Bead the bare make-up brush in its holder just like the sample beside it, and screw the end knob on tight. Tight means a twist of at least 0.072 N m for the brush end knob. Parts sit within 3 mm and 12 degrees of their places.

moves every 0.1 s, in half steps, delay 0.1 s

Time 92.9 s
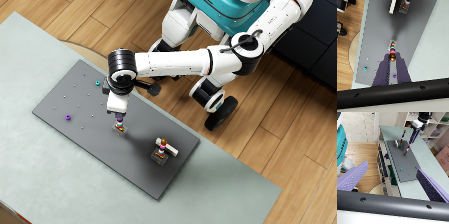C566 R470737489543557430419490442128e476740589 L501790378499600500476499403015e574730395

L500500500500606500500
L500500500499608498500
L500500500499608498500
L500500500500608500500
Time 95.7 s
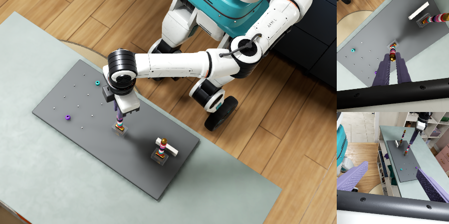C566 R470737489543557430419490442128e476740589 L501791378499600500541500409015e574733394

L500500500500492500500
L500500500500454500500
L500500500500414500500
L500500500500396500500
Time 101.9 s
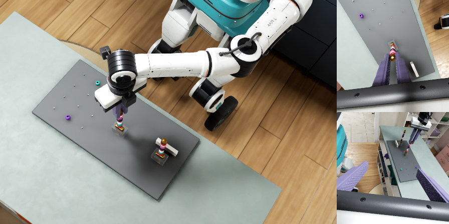C566 R470737489543557430419490442128e475740589 L501791378500600500584500554014e574732394

L500500500497606500500
L498500501500608500500
L500500500500608500500
L500500500500608500500
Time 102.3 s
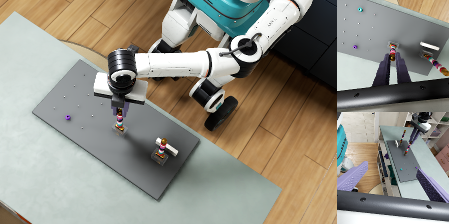C566 R470737489543557430419490442128e475740589 L501791378499600500597501475014e574732394

L500500500499608498500
L500500500499600498514
L500500500499560498509
L502500499500520500500
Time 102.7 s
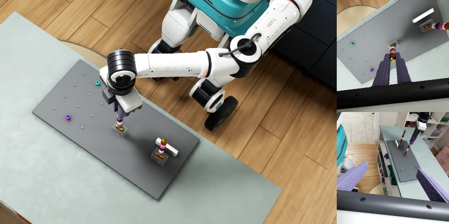C566 R470737489543557430419490442128e476740589 L500791378499600500549500413014e574733394

hold
L500500500500492500500
L498500501500454500500
L500500500500414500500
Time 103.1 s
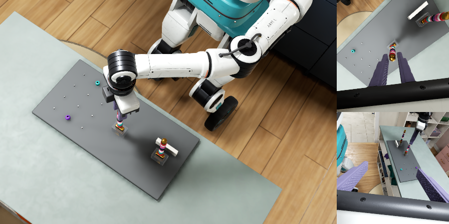C566 R470737489543557430419490442128e475740589 L501791378499600500543501410023e574733394

L500500500500396500500
L500500500500392500500
L500500500500392500500
L500500500500392500500
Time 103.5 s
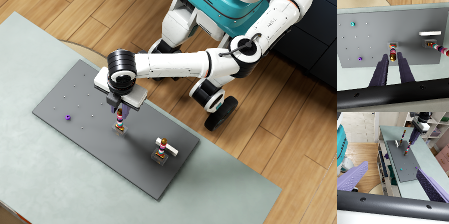C566 R470737489543557430419490442128e475740589 L501791378499600500592500462023e574733394

L500500500500392500500
L500500500501394502500
L500500500501394502500
L500500500500392500500
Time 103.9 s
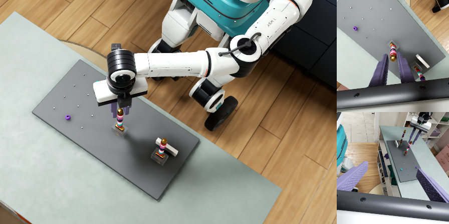C566 R470737489543557430419490442128e476740589 L501791378500600499591501541023e574732394

L500500500500392500500
L500500500501392502500
L500500500501392502500
L500500500500392500500
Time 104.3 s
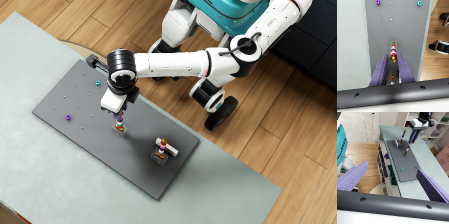C566 R470737489543557430419490442128e476740589 L501791378500600499531501595023e574732394

L498500501500394500500
L500500500501394502500
L500500500501392502500
L500500500500392500500
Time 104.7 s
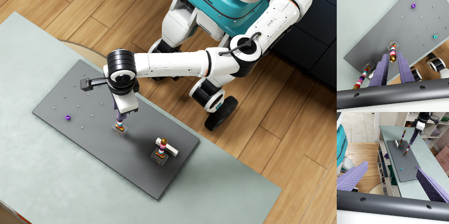C566 R470737489543557430419490442128e476740589 L501791378499600500452500588023e574732394

L500500500500392500500
L500500500500392500500e498492501
L502500499500392500500
L500498500500394500500
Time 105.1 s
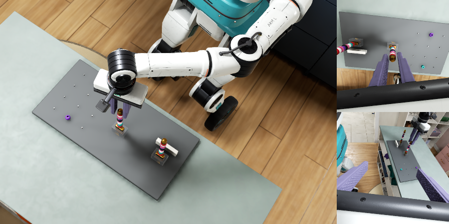C566 R470737489543557430419490442128e476740589 L501791378499600499403500524023e574731394

L500500500500394500500
L500500500501392502500
L500500500501392502500
L500500500502392499500
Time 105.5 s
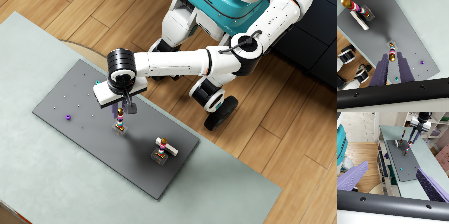C566 R470737489543557430419490442128e476740589 L501791378499600499416499445023e574731394

L500500500502392499500
L500500500500400500500
L500500500500438500500
hold
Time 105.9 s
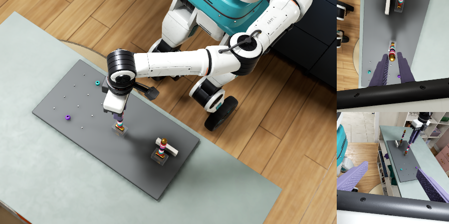C566 R470737489543557430419490442128e476740589 L501791378500600500481499402023e574730395

L500500500500498500500
L500500500500500500477
L500500500
hold
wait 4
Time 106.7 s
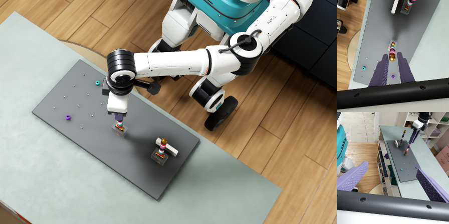C566 R470737489543557430419490442128e476740589 L500791378500600500490500400023e574730395

hold
hold
hold
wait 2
L500500500500546500500
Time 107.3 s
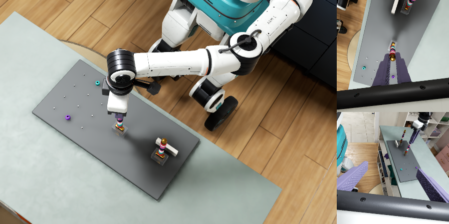C566 R470737489543557430419490442128e476740589 L500791378500600500490500400015e574730395

L500500500500592500500
L500500500500606500500
L502500499500606500500
L502500499498608501500
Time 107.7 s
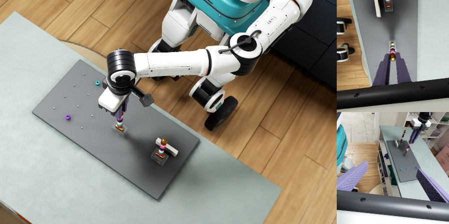C566 R470737489543557430419490442128e476740589 L500791378500600500440500420015e574731395

L500500500498608501500
L499500498499608498500
L499500498499608498500
L500500500498608501500
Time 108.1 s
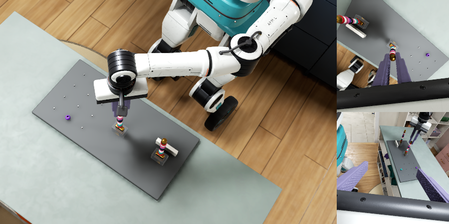C566 R470737489543557430419490442128e476740589 L501791378500600500401500490015e573731395

L500500500498608501500
L500500500500608500500
L500500500500608500500
L500500500500606500500
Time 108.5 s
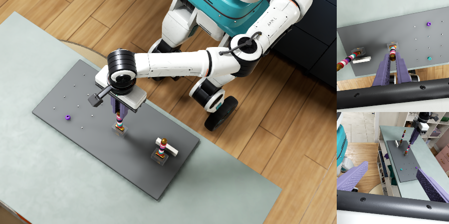C566 R470737489543557430419490442128e476740589 L501791378500600500425500566015e574732394

L500500500500606500500
L500500500499608498500
L500500500499608498500
L500500500500608500500
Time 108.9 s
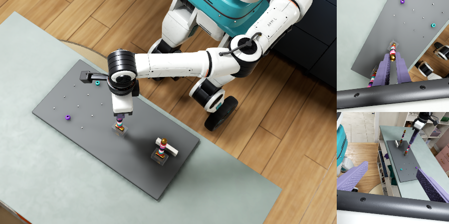C566 R470737489543557430419490442128e476740589 L501791378500600500497500600015e574732394

L500500500500608500500
L500500500498608501500
L500500500498608501500
L499500498500608500500
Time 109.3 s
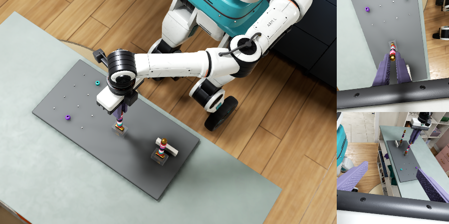C566 R470737489543557430419490442128e476740589 L501791378499600500572500570015e574732394

L499500498499608498500
L500500500497608500500
L500500500498608501500
L500500500500606500500
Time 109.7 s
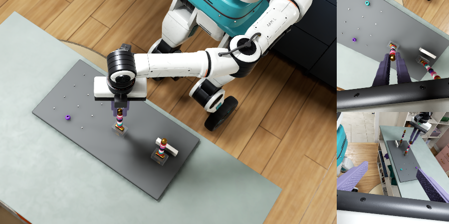C566 R470737489543557430419490442128e476740589 L501791378500600500600500495015e574733394

L500500500500606500500
L500500500499608498500
L500500500499600498514
L500500500500562500508
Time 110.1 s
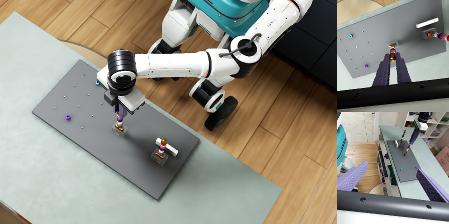C566 R470737489543557430419490442128e476740589 L501791378499600500564500423014e574733394

L502500499500522500500
hold
L500500500
hold
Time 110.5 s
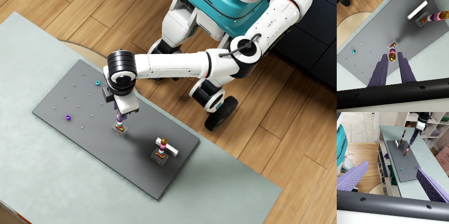C566 R470737489543557430419490442128e476740589 L501791378500600500540500409022e574733394

L500500500500492500500
L500500500500454500500
L500500500500414500500
L500500500500396500500
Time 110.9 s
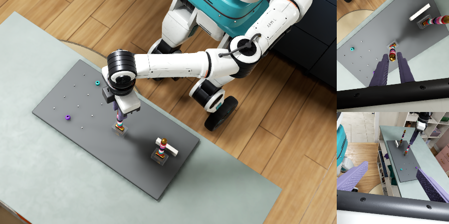C566 R470737489543557430419490442128e476740589 L501791378500600500554500416022e574733394

L500500500500392500500
L500500500500392500500
L500500500500392500500
L500500500501392502500
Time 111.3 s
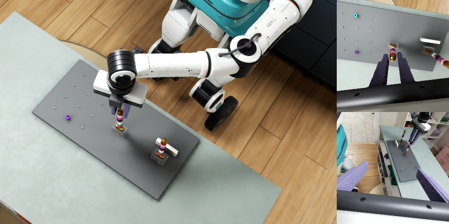C566 R470737489543557430419490442128e476740589 L501791378500600500598500481022e574733394

L500500500501392502500
L500500500500392500500
L500500500500394500500
L500500500500394500500
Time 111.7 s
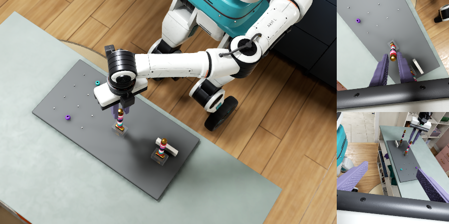C566 R470737489543557430419490442128e476740589 L501791378500600500581500559022e574733394

L500500500500392500500
L500500500501392502500
L500500500501392502500
L500500500500392500500e501492502
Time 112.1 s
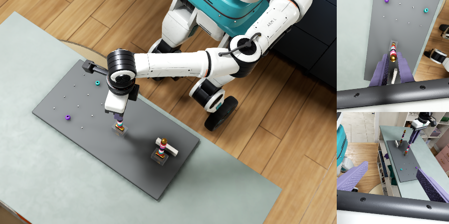C566 R470737489543557430419490442128e476740589 L501791378500600500512500599022e574733394

L498500501500394500500
L498500501500394500500
L500500500500392500500
L500500500500392500500
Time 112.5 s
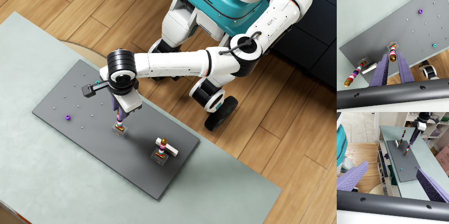C566 R470737489543557430419490442128e476740589 L501791378500600500436500576022e574731395

L500500500501392502500
L500500500501392502500
L502500499500392500500
L500500500500394500500
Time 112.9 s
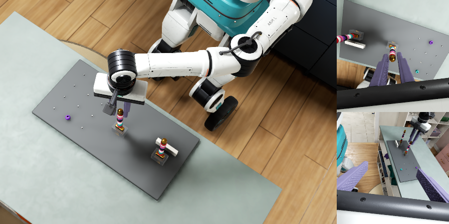C566 R470737489543557430419490442128e476740589 L501791378499600500400499504022e574731394

L500500500500394500500
L500500500502392499500
L500500500502392499500
L500500500500392500500
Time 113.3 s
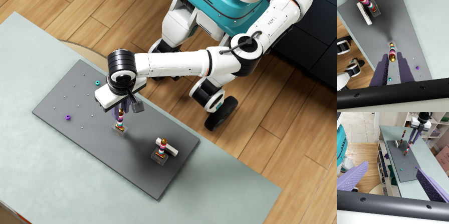C566 R470737489543557430419490442128e476740589 L501791378500600500429499430022e574731395

L500500500500400500500
L500500500500438500500
hold
L500500500500498500500
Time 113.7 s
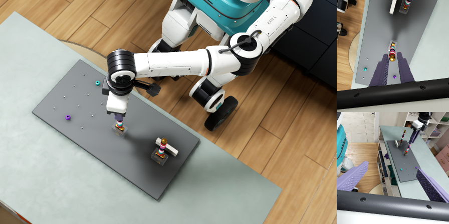C566 R470737489543557430419490442128e476740589 L501791378500600500489500401022e574730395

L500500500500500500477
hold
hold
hold
hold
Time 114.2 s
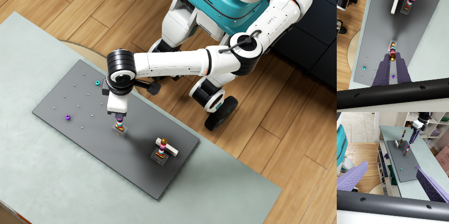C566 R470737489543557430419490442128e476740589 L501791378500600499490499401015e574730395

hold
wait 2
L500500500500544500500
L500500500500588500500
L500500500500604500500
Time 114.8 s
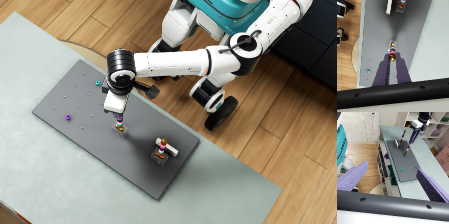C566 R470737489543557430419490442128e476740589 L500791378500600500467500406015e574730395

L500500500500604500500
L502500499500604500500
L502500499500604500500
L500500500497604500500
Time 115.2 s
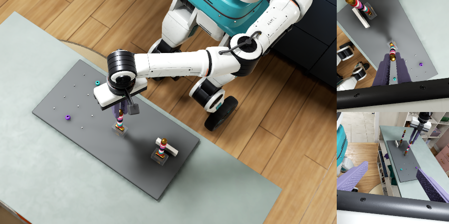C566 R470737489543557430419490442128e476740589 L501791378499600500409500458015e574731395

L500500500497604500500
L500500500500606500500
L500500500500606500500
L500500500500604500500
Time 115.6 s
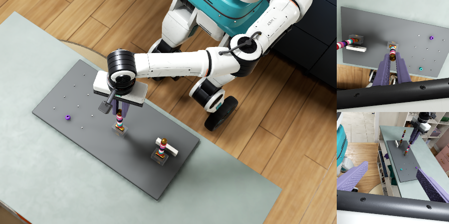C566 R470737489543557430419490442128e476740589 L501791378500600500407500536015e574732395

L500500500500604500500
L500500500500604500500
L500500500498604501500
L499500498498604501500
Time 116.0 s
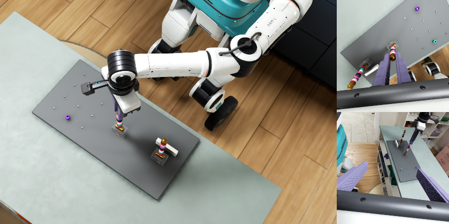C566 R470737489543557430419490442128e476740589 L501791378500600500460500592015e574732394

L499500498499604498500
L500500500499604498500
L500500500498606501500
L502500499500606500500
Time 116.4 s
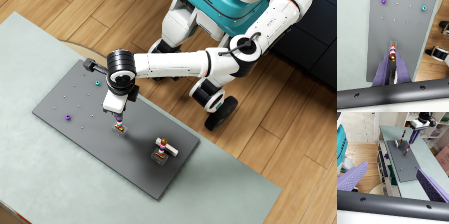C566 R470737489543557430419490442128e476740589 L501791378500600500538500593015e573732395

L499500498500604500500
L500500500500604500500
L500500500497606500500
L500500500497606500500
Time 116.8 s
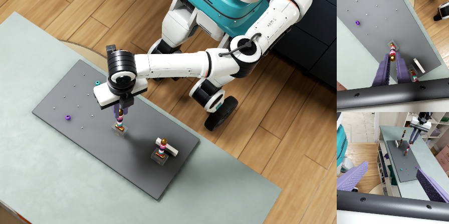C566 R470737489543557430419490442128e476740589 L501791378500600500593500537015e574733394

L500500500500604500500
L500500500500604500500
L500500500500606500500
L500500500500606500500
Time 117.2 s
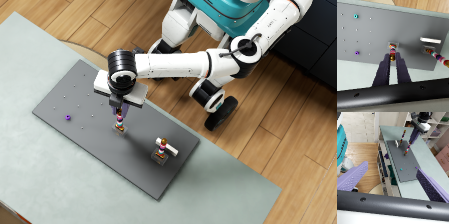C566 R470737489543557430419490442128e476740589 L501791378499600500592501460015e574733394

L500500500499598498515
L500500500500560500508
L500500500500522500500
hold
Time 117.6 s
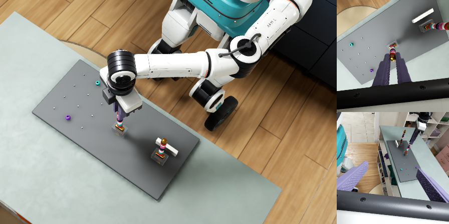C566 R470737489543557430419490442128e476740589 L501791378500600500555500417015e574733394

hold
hold
L500500500500492500500
L500500500500454500500
L500500500500412500500
